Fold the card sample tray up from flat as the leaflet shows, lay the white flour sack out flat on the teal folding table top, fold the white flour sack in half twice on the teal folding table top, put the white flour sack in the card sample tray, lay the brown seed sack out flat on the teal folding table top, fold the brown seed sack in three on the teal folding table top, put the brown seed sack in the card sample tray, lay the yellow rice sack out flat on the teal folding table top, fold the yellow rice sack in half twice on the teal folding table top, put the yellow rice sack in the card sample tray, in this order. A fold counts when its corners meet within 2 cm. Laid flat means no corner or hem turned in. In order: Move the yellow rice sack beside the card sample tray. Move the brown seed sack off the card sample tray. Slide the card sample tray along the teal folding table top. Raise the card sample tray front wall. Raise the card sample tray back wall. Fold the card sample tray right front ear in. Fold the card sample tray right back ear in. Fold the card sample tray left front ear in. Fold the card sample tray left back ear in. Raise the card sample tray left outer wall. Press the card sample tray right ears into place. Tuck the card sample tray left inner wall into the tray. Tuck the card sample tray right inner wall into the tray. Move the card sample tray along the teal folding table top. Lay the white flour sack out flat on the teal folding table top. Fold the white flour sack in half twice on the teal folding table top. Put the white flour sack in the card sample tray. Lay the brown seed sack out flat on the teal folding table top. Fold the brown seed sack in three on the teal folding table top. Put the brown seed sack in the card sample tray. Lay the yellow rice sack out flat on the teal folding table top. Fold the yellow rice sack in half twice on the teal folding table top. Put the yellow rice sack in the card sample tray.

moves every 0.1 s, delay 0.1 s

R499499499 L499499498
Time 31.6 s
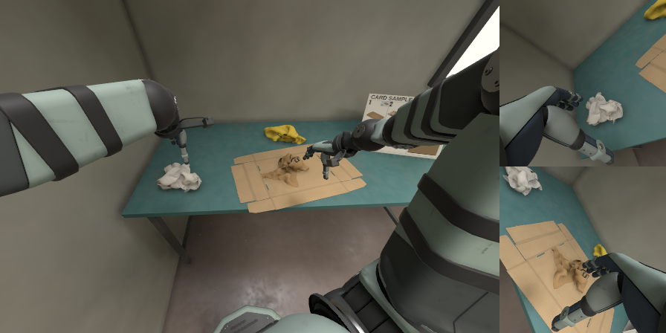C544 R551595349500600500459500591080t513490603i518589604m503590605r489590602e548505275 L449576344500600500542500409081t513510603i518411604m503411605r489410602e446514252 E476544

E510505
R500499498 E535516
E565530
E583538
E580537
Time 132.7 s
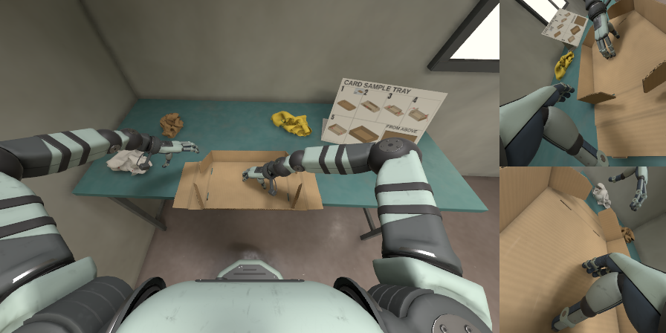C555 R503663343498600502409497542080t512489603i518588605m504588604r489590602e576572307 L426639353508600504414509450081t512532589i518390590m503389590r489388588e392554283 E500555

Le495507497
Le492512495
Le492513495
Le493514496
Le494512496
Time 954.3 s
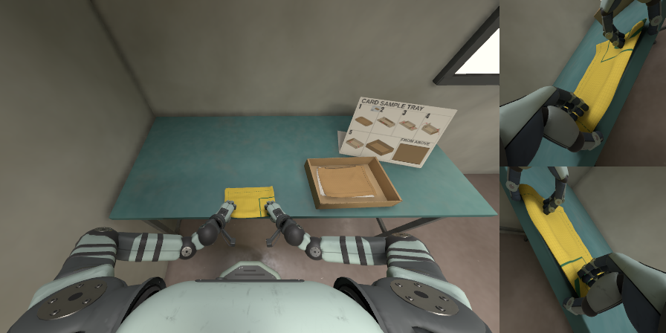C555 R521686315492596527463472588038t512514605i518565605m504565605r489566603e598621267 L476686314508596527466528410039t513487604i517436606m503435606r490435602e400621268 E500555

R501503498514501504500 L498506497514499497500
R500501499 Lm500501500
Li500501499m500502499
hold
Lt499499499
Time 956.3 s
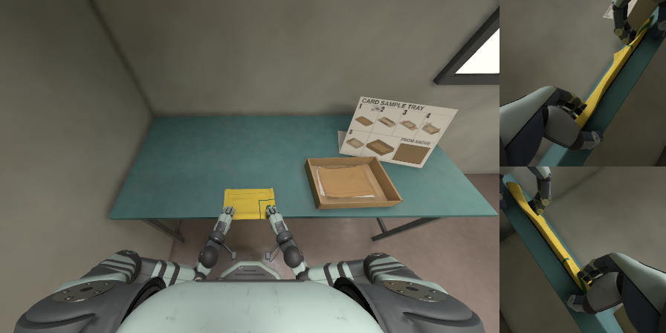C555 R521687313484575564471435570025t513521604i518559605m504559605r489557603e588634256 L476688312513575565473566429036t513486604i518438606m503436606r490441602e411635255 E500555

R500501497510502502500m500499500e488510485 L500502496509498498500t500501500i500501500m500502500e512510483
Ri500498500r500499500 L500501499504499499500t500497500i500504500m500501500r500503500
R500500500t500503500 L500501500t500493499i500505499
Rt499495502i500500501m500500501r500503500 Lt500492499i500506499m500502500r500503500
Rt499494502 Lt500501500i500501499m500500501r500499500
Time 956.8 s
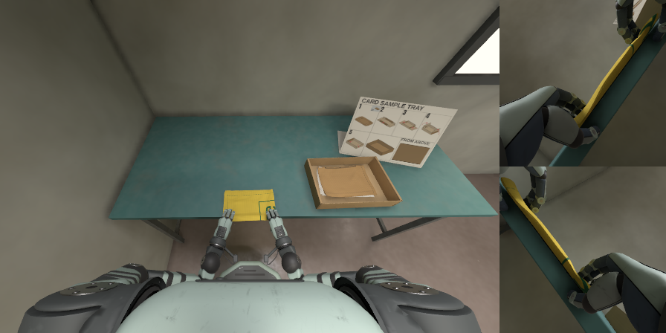C555 R521687312484566573474426562020t513525603i518557605m504558604r489555603e583638250 L476688311513566574476574438025t513478604i518441605m503440605r490443602e415639249 E500555

R499500500t499496501i500498501m500498501r500495499 L500500500t500495499i500505499m500502500r500502500
R499499498501500500500t500499500i500494500m500495500e500500496 L500499499501500500500r500504500
R499498497i500493500m500495500e500501493 L500498498e500501493
R500498497501500500500i500492500m500494500r500495500e501501492 L501498497e499501491
R500498497501500501500i500491499m500495500r500496500e501501493 L501498497501500499500t500496499i500504499e499501493
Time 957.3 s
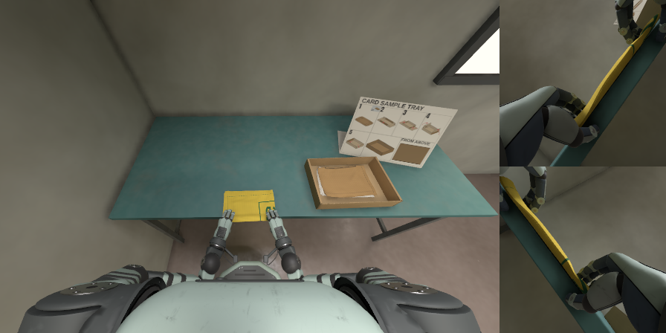C555 R520687312484566574474425561021t512521605i518555606m504554605r489551602e583638248 L476688310513565574476575438022t513476604i518443605m503442605r489445603e415639247 E500555

R500498497501500501500i500490499m500495500r500495500e500501494 L500498497t500497500m500501500r500502499e500501494
R499498497501500500500i500490499m500494500r500495500e500501494 L500498498501500500500t500497500i499503500m500502500e500501494
R500498497501500500500i500494499m500494500r500495500e500501493 L501498497502500500500t500496499i499503499e500501494
R500498497i500497498m500494499r500495500e501500495 L501497497t500495498i500504499m500503499r500502500e500501494
R500498497m500494500r500495500 L500497498t500494498i500505499m500503499e498500494
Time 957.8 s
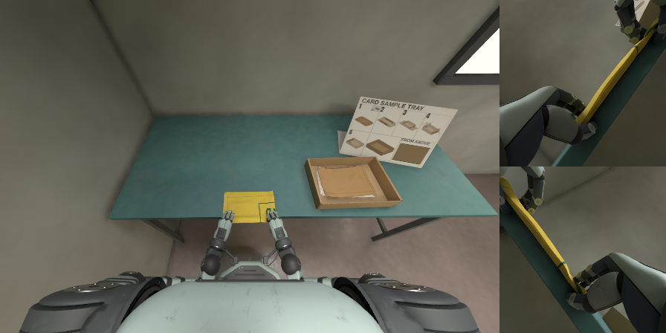C555 R520686311484564575475424560013t513521605i518547607m504546606r489544602e583638245 L477687309514564576477576440013t513471603i517447604m503444605r489447602e415639244 E500555

R500498497m500494500r500495500 L499497498t500495499e497499494
R500498498m500494500 L500497498t500495499i500504500m500502500r500501500e498499494
Rt502520494i499491496m500495496e501500495 Lt500494499i500505499m500502500r500502500e498499496
R500499499t504536485i498481492m501491493 Lt501493498i500506498m500503499
Rt506542475i498476487m501487490 Lt501492497i500508497m500503499r500503500
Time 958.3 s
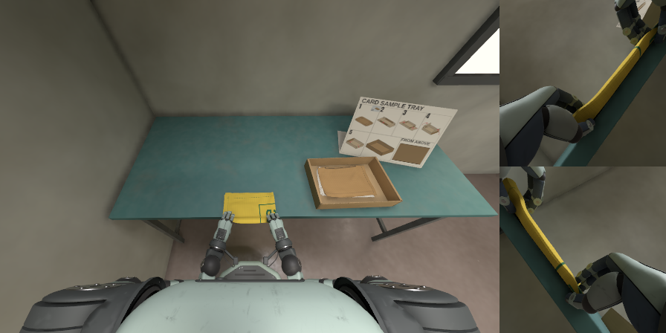C555 R520685310483564575475424559005t513524604i518544604m503541606r489539602e584638243 L477685309514564576477577440005t513466602i518450605m503447604r489449602e415639241 E500555

Rm501487492 Lt501491496i499509497m500504499
Rt506539475i498475486m501486492 Lt501490496
Ri498474486 Lt501489496i499510497
Rt506539475i498473485m501485492 Lt501488495i500511496m501503499r500502500
Rt506540474i497473484m502485491 Lt502486494i500512496m501504499
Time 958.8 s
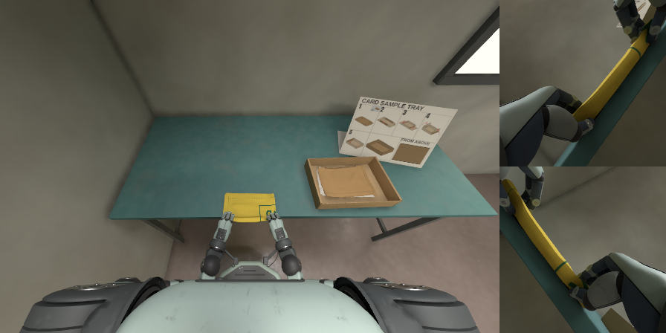C555 R520684310483564575475423559000t513529604i517543605m503540605r489538602e584638243 L477685309514563576477577440002t513464602i517450605m503450604r489452602e415639241 E500555

Rt506541474i497473484 Lt502485493i499513495m500505498r500503500
Lt502484492i499514495m500505498
L500499499t502483492i499515495m500506498
R500501499t506542473 L499498499t502482491i500515494
R500500499i496473483 L499498499t502480490i500516494m500506498
R500499499 L500498500t503479489i499517493m500507497r500503499
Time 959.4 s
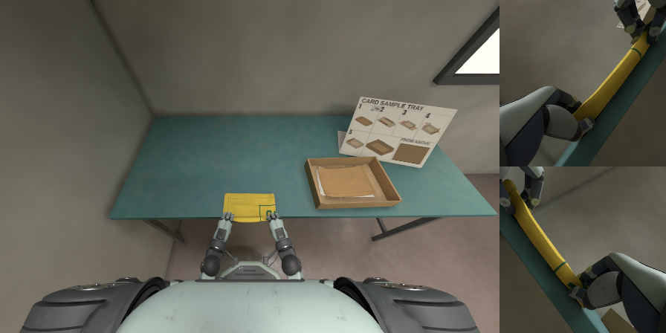C555 R520684310483563575476423559000t514529604i518542605m503539606r489538602e584638243 L477685309514563576477577440001t513464602i517450605m503451604r489453603e414639241 E500555

R500498499 L500497500t502478488i498518492
R500498498 L499497499t503477487m501507497e497499496
R501498498 L499497499t504476487i501519492m501507497e498499493
R501498499 Lt504475486i501520491e498499494
L500498499t504474485m500508496
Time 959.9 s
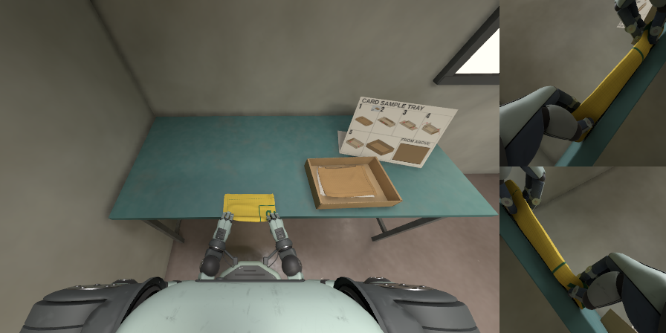C555 R520683309483564575475424559000t514529604i518542605m503539606r489538602e585638243 L477683308514563576477577440000t513464602i516451605m503452604r489455602e414639240 E500555

L500499499t503473484i497522490m500509496r501502500
Lt503472483m501509496
Lt503471482i497523489m501509496
Lt503470481i497524488m501510495r500502499
Lt503469480
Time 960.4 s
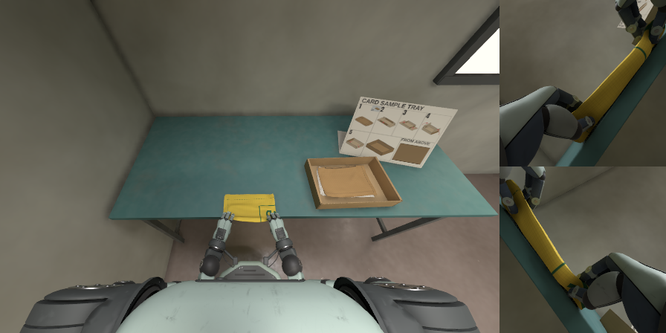C555 R520683310483564575475424559000t514529604i518542605m503540606r489538602e585638243 L477683308514563576477577440000t514463602i518450606m503453604r490456603e413639239 E500555

Lt504469479i499526487m501510495
Lt505468479m501511495
R500495499 L500495499t505467477i499527486r500501500
R500485499 L500485499i499528486
R501477505500499500500 L499478506500501500500t505466475i499529485m502512494r500502500
R501474519501497500500 L499474519500503500500
R500474531501495500500 L500474530500505500500t505465475e484488520
